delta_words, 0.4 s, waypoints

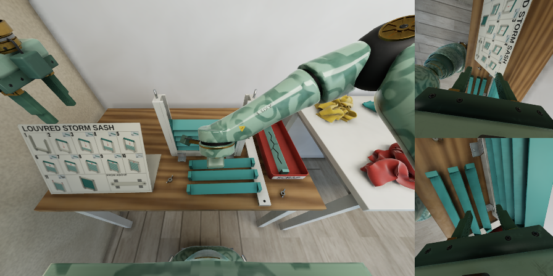R 25 423 280, 2 91 42, -1 -42 91, 53. L -336 198 251, 0 100 0, 0 0 100, 53. Base. Head 0 50. Camera 1319, 0 77 64, 100 0 0

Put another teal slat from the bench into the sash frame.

R right 39 down 114 near 82 tipright 2 L right 0 B500500500 E501500
